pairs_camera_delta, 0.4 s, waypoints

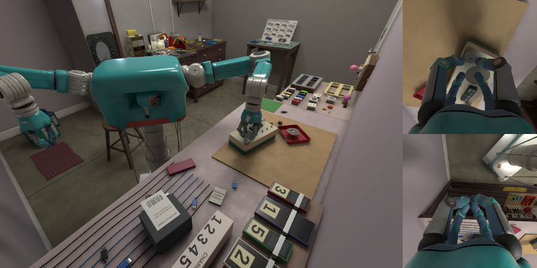R -551 33 677, 3 80 60, 99 -12 11, 5, tips 0 -9 124, 9 0 124, 0 9 123, -9 0 123. L 203 2 807, 2 80 59, -96 17 -21, 30, tips 0 22 123, 22 0 123, 0 -22 123, -22 0 123. Base. Camera 598, -2 -80 -60

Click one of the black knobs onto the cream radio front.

R: position x=+0 y=+0 z=+0 grip=-1 thumb thumb_x=+0 thumb_y=+0 thumb_z=+0 index index_x=+0 index_y=+0 index_z=+0 middle middle_x=+0 middle_y=+0 middle_z=-1 ring ring_x=+0 ring_y=+0 ring_z=+0 | L: position x=+96 y=-75 z=+87 rotation rx=+0.6 ry=+13.8 rz=+10.4 grip=+3 thumb thumb_x=+0 thumb_y=+1 thumb_z=+0 index index_x=+1 index_y=+0 index_z=+0 middle middle_x=+0 middle_y=-1 middle_z=+0 ring ring_x=-1 ring_y=+0 ring_z=+0 | base forward=+0 left=+0 turn_left=+0.0
